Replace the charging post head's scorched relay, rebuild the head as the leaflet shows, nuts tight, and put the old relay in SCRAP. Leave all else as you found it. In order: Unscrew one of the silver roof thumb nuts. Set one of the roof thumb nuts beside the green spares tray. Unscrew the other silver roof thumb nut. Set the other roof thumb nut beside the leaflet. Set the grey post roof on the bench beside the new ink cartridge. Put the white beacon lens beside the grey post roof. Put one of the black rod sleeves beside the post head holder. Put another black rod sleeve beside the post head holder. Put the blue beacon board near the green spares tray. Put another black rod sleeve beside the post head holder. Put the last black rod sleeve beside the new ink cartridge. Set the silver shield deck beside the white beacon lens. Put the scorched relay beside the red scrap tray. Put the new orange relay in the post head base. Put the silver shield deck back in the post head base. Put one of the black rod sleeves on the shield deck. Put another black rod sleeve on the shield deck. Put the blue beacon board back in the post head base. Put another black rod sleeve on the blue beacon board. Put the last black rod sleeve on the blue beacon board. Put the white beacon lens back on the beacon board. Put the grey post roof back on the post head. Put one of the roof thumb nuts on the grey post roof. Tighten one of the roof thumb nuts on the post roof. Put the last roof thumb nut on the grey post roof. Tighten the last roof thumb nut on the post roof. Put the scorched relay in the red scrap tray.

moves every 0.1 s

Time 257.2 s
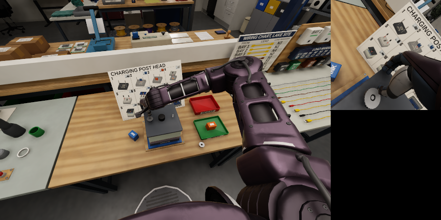C551 R477622340500600500446500584031t511522603i520566605m505566605r491533555l482533550e553553320 E487552

R494500487t506497501
R499500487t503494501e498499501
R504500487t501491501e502498500
R508500489t498490501
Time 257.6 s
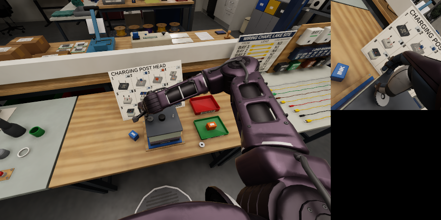C551 R476622335500600500446500584031t518523604i520566605m505566605r491533555l482533550e553553320 E487552

R511500493t496488501
R513500498t494488501
R513500503t492490500
R511500509t491494500
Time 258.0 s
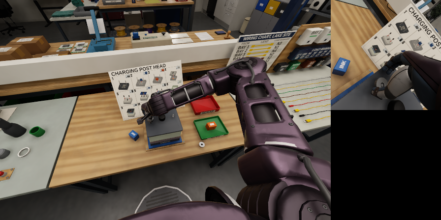C551 R481623335500600500446500584044t516509605i520566605m505566605r491533555l482533550e557553320 E487552

R505500511t493499500
R499499512t495501500
R494499510t500504500
R491499508t502506500
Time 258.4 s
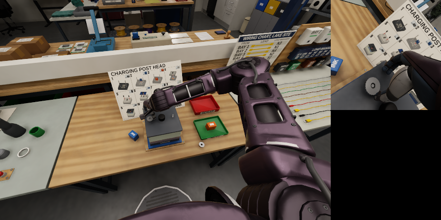C551 R481623339500600500446500584047t508507604i520566605m505566605r491533555l482533550e557553319 E487552

R488500504t505507500
R486499500t506509500
R486499495t509510500e488499503
R486500489t512509500e490500502
